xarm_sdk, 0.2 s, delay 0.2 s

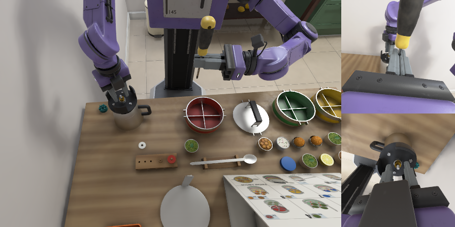R 535 -230 166, 0 0 -100, 59 -81 0, 30. L 505 21 299, -2 -100 -1, -100 2 0, 5. Base. Camera 896 -50 674, -50 -1 -87, -3 100 1
right.set_servo_cartesian([535.2, -229.6, 165.6, 180.0, -0.2, 36.0])
right.set_gripper_position(269)
left.set_servo_cartesian([504.9, 20.7, 298.7, 174.6, -89.5, -85.8])
left.set_gripper_position(43)
base.move(0.0, 0.0, 0.0)

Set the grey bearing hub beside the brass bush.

right.set_servo_cartesian([535.1, -229.3, 138.6, 180.0, -0.1, 36.1])
left.set_servo_cartesian([504.8, 20.8, 298.9, 176.0, -89.6, -87.3])
left.set_gripper_position(0)
